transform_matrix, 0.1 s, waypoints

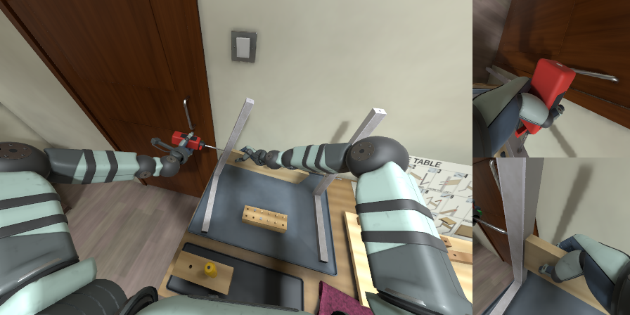R 610 52 164, -4 77 -64, 100 2 -4, 9, tips 12 25 104, 17 47 105, 3 48 104, -11 48 101. L 631 242 264, 90 -35 26, -37 -31 87, 8, tips 18 -27 100, 18 -51 104, 4 -45 101, -10 -53 101. Base. Head 6 48. Camera 133 10 700, 67 6 -74, 10 -100 0
right matrix: 0.023 0.999 -0.041 0.610 0.640 0.017 0.768 0.052 0.768 -0.044 -0.639 0.164; gripper: 0.009; thumb: 0.012 0.025 0.104; index: 0.017 0.047 0.105; middle: 0.003 0.048 0.104; ring: -0.011 0.048 0.101
left matrix: 0.222 -0.373 0.901 0.631 0.884 -0.313 -0.347 0.242 0.411 0.874 0.260 0.264; gripper: 0.008; thumb: 0.018 -0.027 0.100; index: 0.018 -0.051 0.104; middle: 0.004 -0.045 0.101; ring: -0.010 -0.053 0.101
base: 0.000 0.000 0.000
head: 0.097 0.835

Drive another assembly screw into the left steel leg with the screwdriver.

right matrix: 0.034 0.998 -0.053 0.609 0.636 0.020 0.771 0.057 0.771 -0.060 -0.634 0.162; gripper: 0.000; thumb: 0.020 0.071 0.074; index: 0.016 0.022 0.090; middle: 0.004 0.032 0.094; ring: -0.010 0.041 0.097
left matrix: 0.216 -0.396 0.892 0.630 0.886 -0.304 -0.350 0.235 0.410 0.866 0.285 0.263; gripper: 0.000; thumb: 0.016 -0.062 0.083; index: 0.014 -0.019 0.087; middle: 0.004 -0.042 0.100; ring: -0.009 -0.048 0.099
base: 0.000 0.000 0.001
